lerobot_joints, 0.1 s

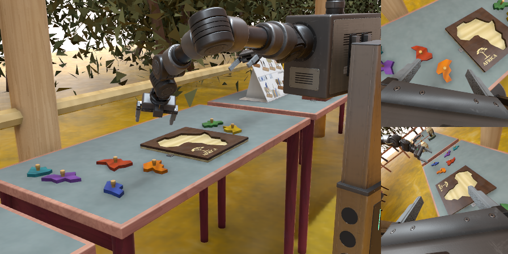R joints 71 34 -55 101 -61 19 -100, 528 -38 326, -5 88 -47, 97 -6 -22, 110. L joints 49 105 -74 118 -22 4 -111, 412 540 202, 63 -26 -73, -53 -83 -16, 110. Torso joints 909. Base. Camera -753 1389 558, 73 -63 -26, -66 -75 -2
{"right_j1.pos": 71.0, "right_j2.pos": 34.0, "right_j3.pos": -55.2, "right_j4.pos": 101.3, "right_j5.pos": -61.0, "right_j6.pos": 18.6, "right_j7.pos": -99.6, "right_grip.pos": 100, "left_j1.pos": 48.6, "left_j2.pos": 105.2, "left_j3.pos": -73.9, "left_j4.pos": 118.3, "left_j5.pos": -21.6, "left_j6.pos": 4.2, "left_j7.pos": -111.3, "left_grip.pos": 100, "t1.pos": 909.1, "forward.pos": 0.0, "left.pos": 0.0, "turn_left.pos": 0.0}

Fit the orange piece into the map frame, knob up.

{"right_j1.pos": 71.0, "right_j2.pos": 34.0, "right_j3.pos": -55.2, "right_j4.pos": 101.3, "right_j5.pos": -61.0, "right_j6.pos": 18.7, "right_j7.pos": -99.7, "right_grip.pos": 100, "left_j1.pos": 57.6, "left_j2.pos": 95.9, "left_j3.pos": -76.5, "left_j4.pos": 107.7, "left_j5.pos": -38.2, "left_j6.pos": 10.3, "left_j7.pos": -124.2, "left_grip.pos": 100, "t1.pos": 909.5, "forward.pos": 0.0, "left.pos": 0.0, "turn_left.pos": 0.0}
